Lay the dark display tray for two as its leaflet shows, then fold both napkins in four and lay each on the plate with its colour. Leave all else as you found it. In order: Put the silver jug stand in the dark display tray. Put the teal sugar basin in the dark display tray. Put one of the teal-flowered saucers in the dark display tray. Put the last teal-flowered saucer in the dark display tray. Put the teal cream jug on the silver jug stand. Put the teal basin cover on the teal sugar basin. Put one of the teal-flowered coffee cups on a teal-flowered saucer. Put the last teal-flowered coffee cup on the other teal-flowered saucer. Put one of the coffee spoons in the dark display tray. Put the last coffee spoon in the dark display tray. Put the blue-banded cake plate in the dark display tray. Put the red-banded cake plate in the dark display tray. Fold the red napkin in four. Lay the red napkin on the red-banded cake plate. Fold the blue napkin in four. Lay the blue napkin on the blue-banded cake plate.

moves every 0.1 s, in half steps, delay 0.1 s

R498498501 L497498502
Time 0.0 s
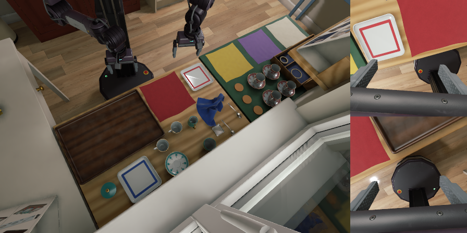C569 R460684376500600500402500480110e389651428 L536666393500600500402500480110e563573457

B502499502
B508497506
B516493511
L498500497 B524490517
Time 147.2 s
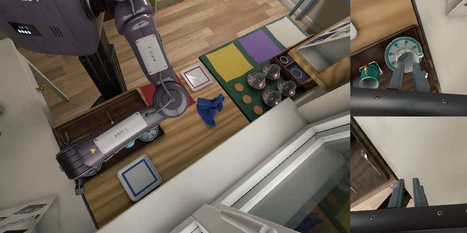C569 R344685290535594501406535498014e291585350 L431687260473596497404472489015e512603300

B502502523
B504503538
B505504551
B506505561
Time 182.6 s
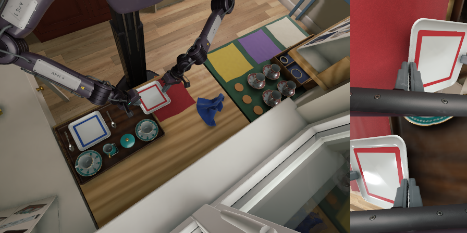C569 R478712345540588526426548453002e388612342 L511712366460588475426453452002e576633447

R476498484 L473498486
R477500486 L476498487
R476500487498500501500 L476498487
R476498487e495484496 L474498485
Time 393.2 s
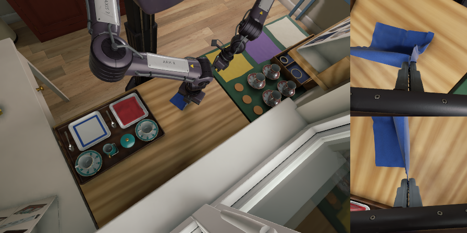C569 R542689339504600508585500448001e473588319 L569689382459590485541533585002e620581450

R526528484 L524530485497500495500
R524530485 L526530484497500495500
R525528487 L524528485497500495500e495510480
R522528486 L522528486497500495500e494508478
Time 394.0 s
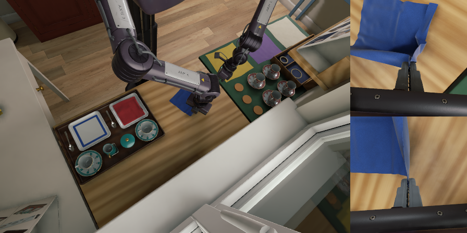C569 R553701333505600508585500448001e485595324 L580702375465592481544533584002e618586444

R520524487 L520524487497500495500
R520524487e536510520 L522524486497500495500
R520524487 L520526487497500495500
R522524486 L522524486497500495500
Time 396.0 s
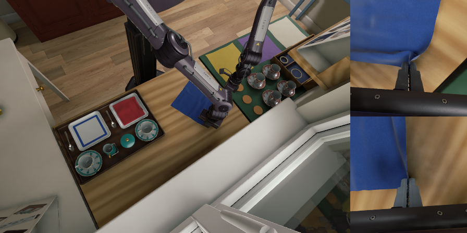C569 R571718322505600507585500448001e512609349 L597718365477594475548534581002e613598435

hold
hold
hold
R492496502 L497496499
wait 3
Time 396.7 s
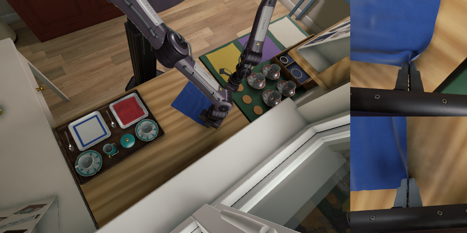C569 R571718322505600507585500448001e512609349 L597718365477594475548534581002e613598435

R495496503500502500510 L499498503500500500510
R497496502 L502498503
R497494502 L503498505
R496494500500500500516e505502509 L503496505500500500516
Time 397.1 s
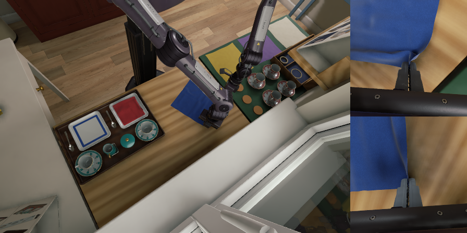C569 R572718321504600507585500447001e513609351 L598718365477594475548534581005e613598436

R496494500e504500507 L500496504
R497494502 L499496503
L499498503
hold
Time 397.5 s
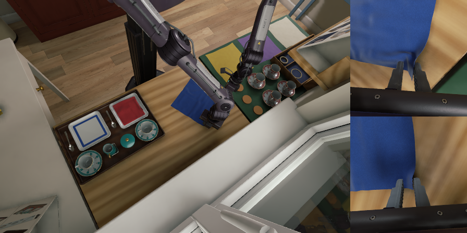C569 R573718321504600508585500447017e514609352 L598718366476594475548534581018e614597436

R492496502
hold
hold
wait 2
R493488504499500498503 L499488503500500500503
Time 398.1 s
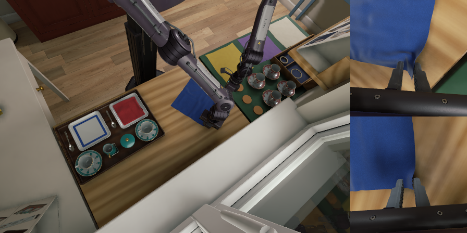C569 R573718321504600508585500447017e514610352 L599718366476594475548534581018e614597437

R492478502499500498505 L499480506500500500505
R493472500500500500500 L500474507
R494472501500500500507 L501474509500498500507
R491472505500500500500 L498472508502494499500
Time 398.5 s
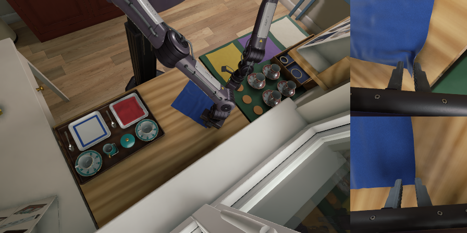C569 R573715321505600507585500447022e512606347 L599715367476594475547534581021e615595438

R489470505500500500503 L494474509503488498503
R485472509498500501500 L488474507507480496500
R482472509 L484474508509472495500
R483472510498502501500 L480472505509468495500
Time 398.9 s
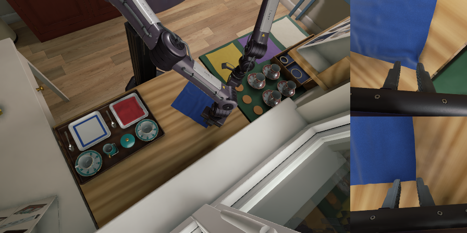C569 R572709321504600506585500447027e508601340 L598709368480595475540531586028e617592442

R481472512497502502504 L481474507510468494504e499488491
R481474512 L481476507510470494500e498488489
R481476512499500503500 L479476508509470495500e497494488
R481480512499502503500 L477480509510468496500
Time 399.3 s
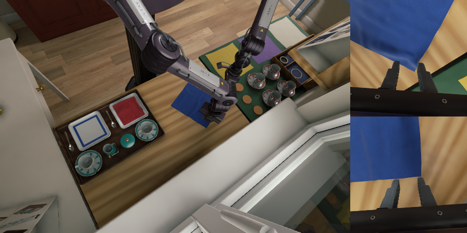C569 R569704324503600504585499447031e502597334 L595704370490597478519523595032e617589442

R481482512497502502503 L477482509510468496503
R480486513 L480486510509468499500
R478488514 L482488509507468500500
R479490511 L484490508506468501500
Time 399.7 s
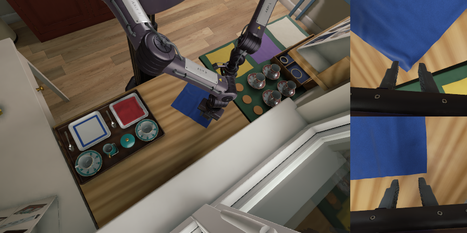C569 R565700326502600503584500446034e499594330 L590700371497599483496517599035e617589440

R480492513 L483492510506468501500
R478492514498500501500 L483494510506468501500
R478494514498500501503 L483494510506468501503
R478494514 L481494512507466503500
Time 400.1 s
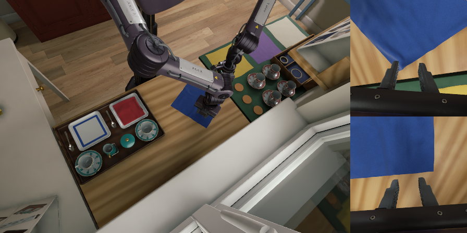C569 R561698328502600502584500446034e494593327 L587698373499599487471512595035e616591440

R478494514 L481496512508466502500e494502483
R477494512498500501500 L482494509507468500500
R478496514 L482494509506468501504
R478496514 L481496512506468501500
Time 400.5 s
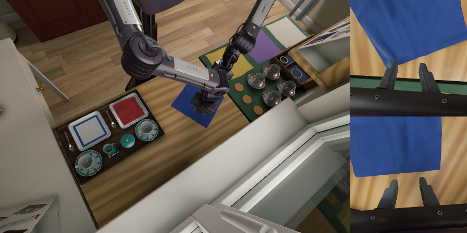C569 R556697331501600501584500446037e490592325 L583697375501600492448507585038e615592437

R478494514 L481496512506468501500
R478494514 L483494510506468501500
R478496514498500501503 L483494510506468501500
R480496513e496494498 L482494509506468501500
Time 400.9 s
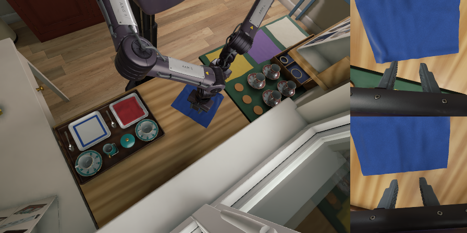C569 R552696334501600501584500446037e487592324 L580697378501600496429503570039e614594436

R481496512 L485496509506472501500
R488496507 L490498506503484501500
hold
hold
